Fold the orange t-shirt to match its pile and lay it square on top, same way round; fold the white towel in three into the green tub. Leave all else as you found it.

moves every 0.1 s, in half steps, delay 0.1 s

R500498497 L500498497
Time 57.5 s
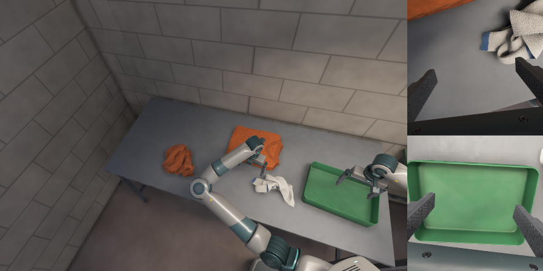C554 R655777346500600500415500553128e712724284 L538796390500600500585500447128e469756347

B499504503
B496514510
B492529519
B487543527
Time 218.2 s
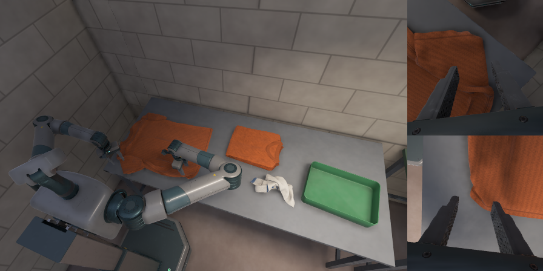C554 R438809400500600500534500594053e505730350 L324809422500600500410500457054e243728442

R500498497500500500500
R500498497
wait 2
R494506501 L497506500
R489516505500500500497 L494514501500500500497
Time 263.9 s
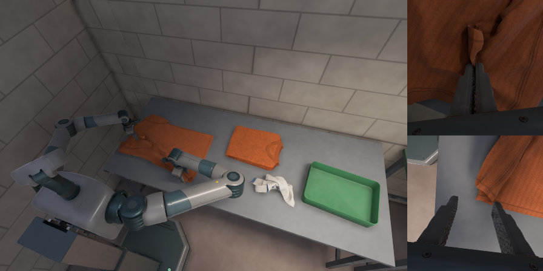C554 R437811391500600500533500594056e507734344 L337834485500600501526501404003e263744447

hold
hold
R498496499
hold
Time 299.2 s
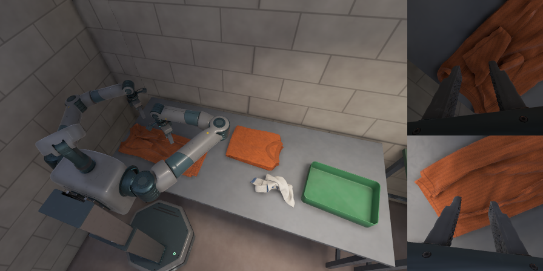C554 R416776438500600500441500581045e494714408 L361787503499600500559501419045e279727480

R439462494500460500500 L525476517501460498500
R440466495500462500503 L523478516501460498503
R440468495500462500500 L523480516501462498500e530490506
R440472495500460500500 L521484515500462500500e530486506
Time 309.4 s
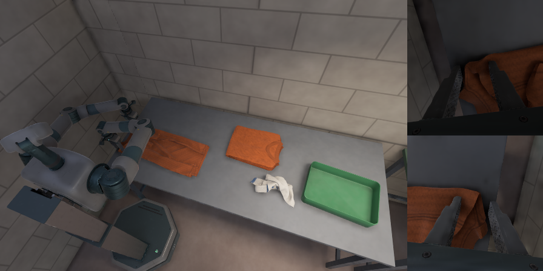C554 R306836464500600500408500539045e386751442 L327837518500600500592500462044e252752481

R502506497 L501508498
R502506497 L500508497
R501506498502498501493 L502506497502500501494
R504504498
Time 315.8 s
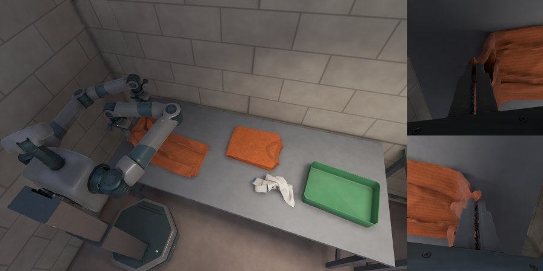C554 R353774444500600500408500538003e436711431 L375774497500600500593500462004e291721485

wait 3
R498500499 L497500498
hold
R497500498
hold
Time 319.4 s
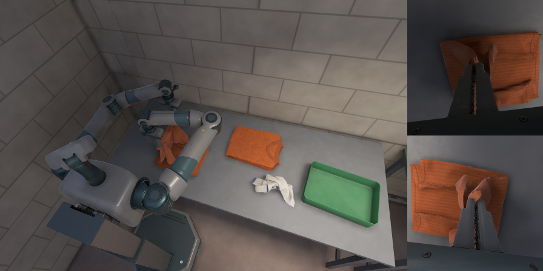C554 R403774425500600500407500538003e487712412 L425774478500600500593500462004e342721466

hold
hold
hold
hold
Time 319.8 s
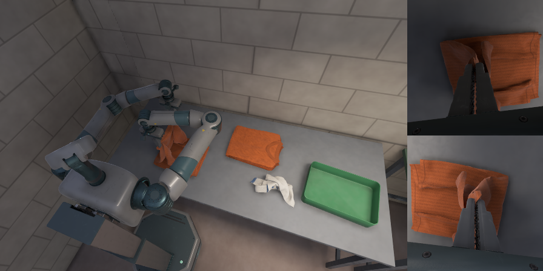C554 R403774425500600500407500538003e487712412 L425774478500600500593500462004e342721466

hold
hold
hold
hold
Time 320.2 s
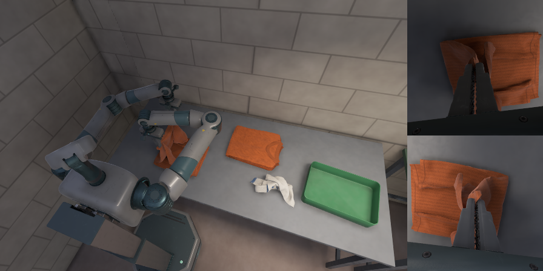C554 R403774425500600500407500538003e487712412 L425774478500600500593500462004e342721466

hold
hold
hold
hold
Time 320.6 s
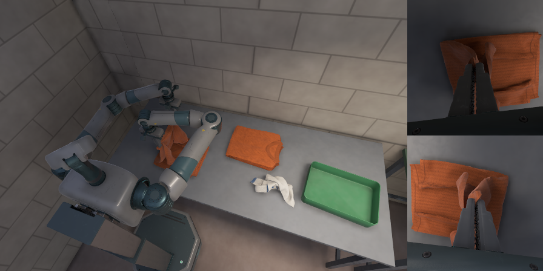C554 R403774425500600500407500538003e487712412 L425774478500600500593500462004e342721466

hold
hold
hold
hold
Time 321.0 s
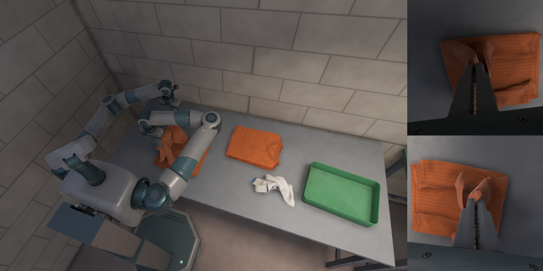C554 R403774425500600500407500538003e487712412 L425774478500600500593500462004e342721466

hold
hold
hold
hold
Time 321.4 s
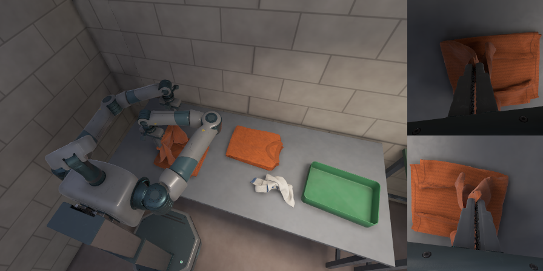C554 R403774425500600500407500538003e487712412 L425774478500600500593500462004e342721466

hold
hold
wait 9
R506502499503500500500 L503502492
R513508499504500498500 L508506486
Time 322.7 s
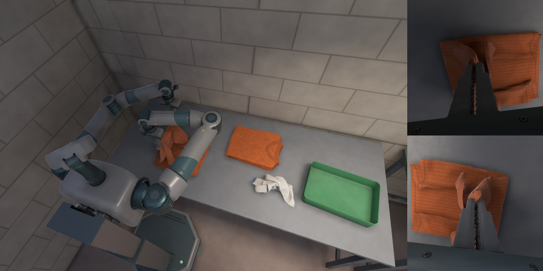C554 R403774425500600500407500538003e487712412 L425774478500600500593500462004e342721466

R524516500508500496500 L516516477
R536524498511500495500 L523524470
R546532498516500494500 L531532463
R553540498519500494500 L537540458
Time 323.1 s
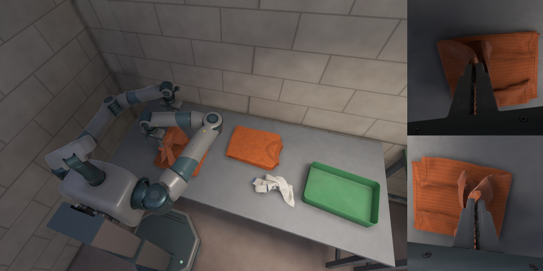C554 R408777425502600505407500538003e490713410 L428777475500600500593500462004e344723465

R556546497520500492500 L542546454
R555548495520500492500 L542550454
R553550494519500494500 L543550459
R551552490516500494500 L542552464
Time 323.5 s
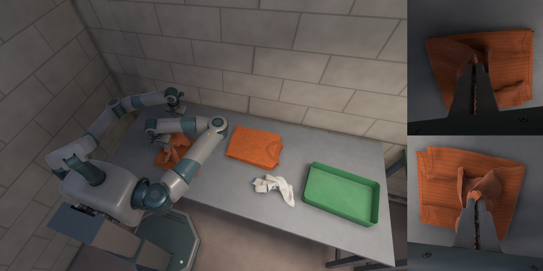C554 R416785425505599516407499538003e496717405 L434785468500600500593500462004e350728463

R549554486 L543554467
R546554483 L542556468
R545558481 L542558471
R543558481 L542560471
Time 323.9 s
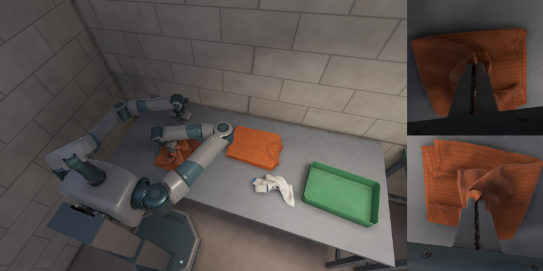C554 R424793423507598520407499538003e503723399 L441793464500600500593500462004e356733460

R541562480 L541560473
R541562480 L540562474e544528475
R539562479498500499500 L539562479
R536562476494500501500 L540562484
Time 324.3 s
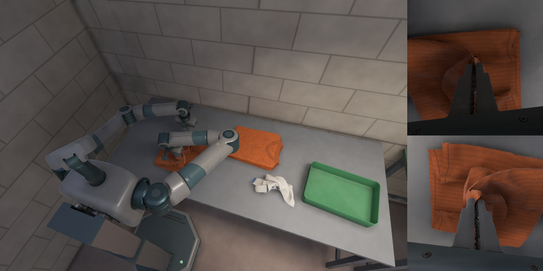C554 R430802421507598520407499538003e509730392 L447802460500600500593500462004e363738456

R532564471490500503500e532532454 L538564488
R532566469488500504500 L539564490
R530566465488500504500 L538564495
R526566462487500505500 L537564496
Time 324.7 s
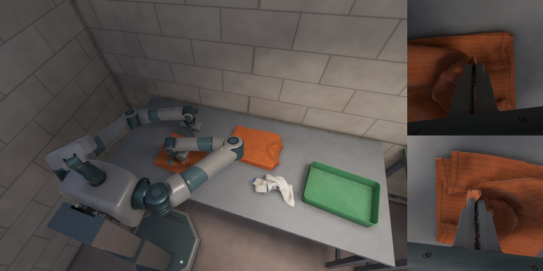C554 R435812417505599515407499538003e513735386 L453812459500600500593500462004e369742452

R525564461487500505500 L538564498
R526562460484500506500 L539562500
R523558460484500506500 L539558500
R521550463484500506500 L535550503
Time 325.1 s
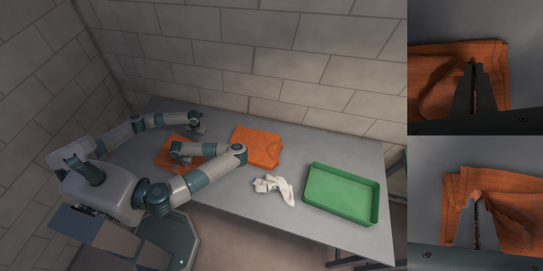C554 R440823411502600507407500538003e517740379 L460823459500600499593500462004e376747445

R515540469488500504500 L528540502
R511528478490500503500 L520530502
R503518485
R501508491
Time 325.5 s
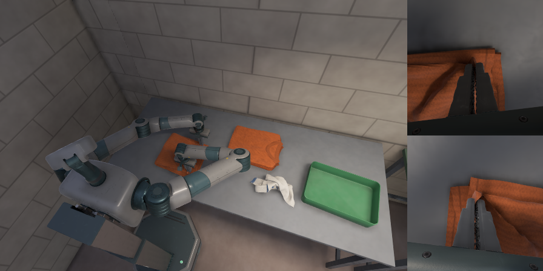C554 R442828407500600501407500538003e519742375 L464828459500600500593500462004e382749441

hold
hold
hold
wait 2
R496498499
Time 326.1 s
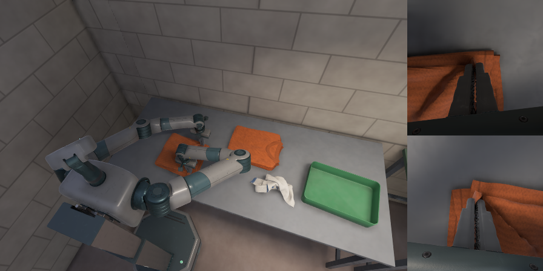C554 R443829406500600500407500538003e519743375 L465829459500600500593500462004e382749440

L496498499
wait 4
R498498499
hold
hold
hold
R496498499 L496496499
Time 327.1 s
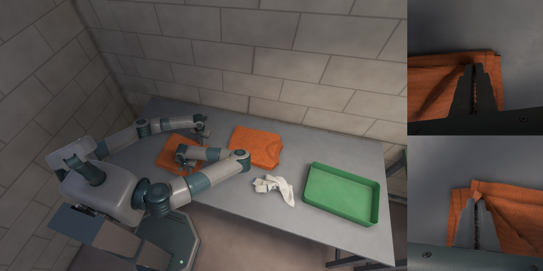C554 R443829406500600500407500538003e519743375 L464829459500600500593500462004e382749440

R493498500 L493496500 B500498500
R490498500 L490496500 B500496500
R487498501 L486498502 B500495500
R486498502 L486498502 B500494500
R479498505 L479498505 B500492500
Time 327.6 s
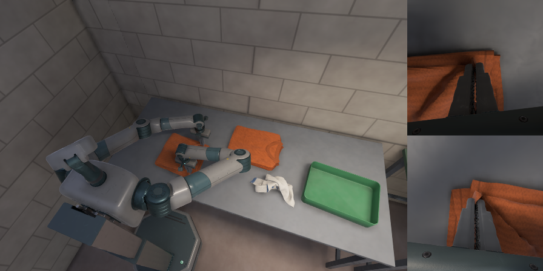C554 R443829406500600500407500538003e520743376 L465829459500600500593500462004e382749441

R475498507 L475498507 B500490500
R474500506 L473498508 B501489500
R471500507 L471498507 B501488500
R467498509 L467498509e473498520 B500487501
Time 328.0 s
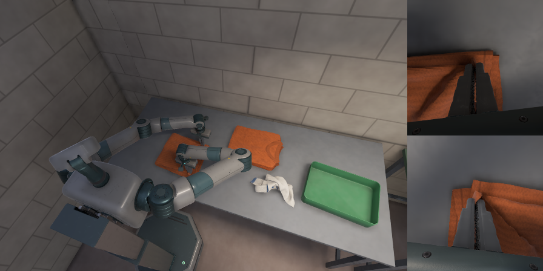C554 R444829406500600500407500538003e521744378 L466829459500600500593500462004e382750442

R463498511 L464498509 B500486501
R461498510 L461496510 B500486501
R459498510e469504537 L459496510 B501485500
R458500512 L458498512 B500484500
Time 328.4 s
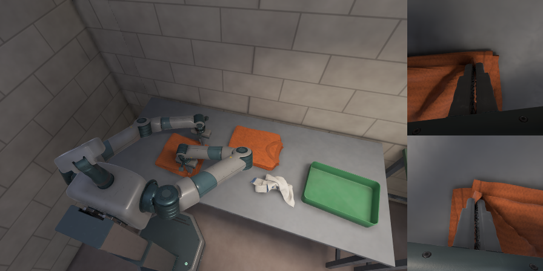C554 R444829406500600500407500538003e523746381 L465829459500600500593500462004e382750444

R456498511 L458498512 B500483500
R456498511 L458498512 B500483500
R455498512500502500500 L455496512 B501482500
R454498514 L452496513 B501482501
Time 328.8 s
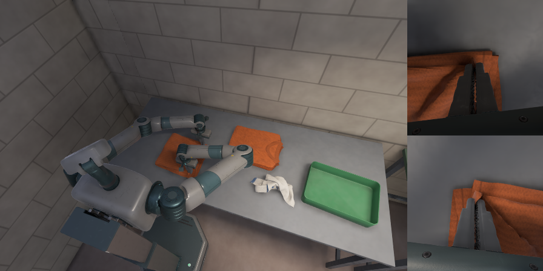C554 R444829406500600500407500538003e524747384 L466829459500600500593500462004e382750445

R454500514 L454498514500502500500 B500482501
R452498513 L454498514 B500482500
R452498513 L453498511 B500482500
R455498512 L453498511 B501483500
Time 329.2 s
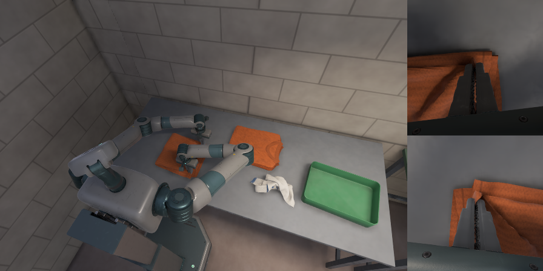C554 R444829406500600500408500538003e525748387 L466829459500600500592500462004e382751446

R455498512 L455498512 B500483501
R458498512 L456498513 B500484500
R458498512 L458498512 B500484501
R461498510 L461498510e469496513 B501486500
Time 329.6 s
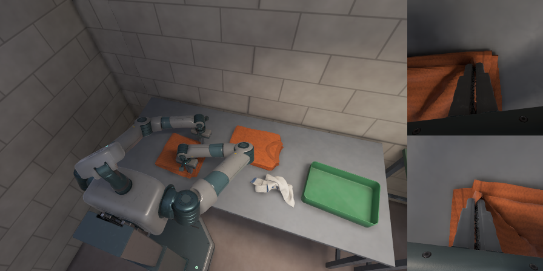C554 R444829406500600500408500538003e526749390 L466829459500600500592500462004e382752446

R461498510 L464498509 B501486500
R466498510 L466498510 B500488500
R467498509 L470498508 B500488501
R471498507 L471498507 B500490501
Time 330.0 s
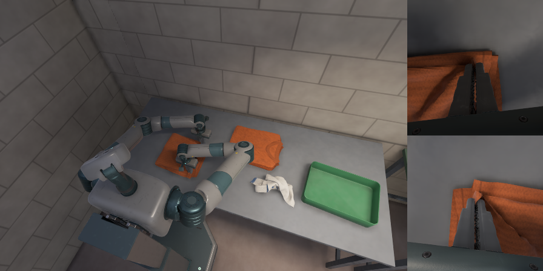C554 R444829406500600500408500538003e526750392 L466829459500600500592500462004e381751446

R474498506 L474498506 B500491500
R479500505 L478498507 B500493500
R482500505 L480498503 B500494500
R486498502 L486498502 B500495500
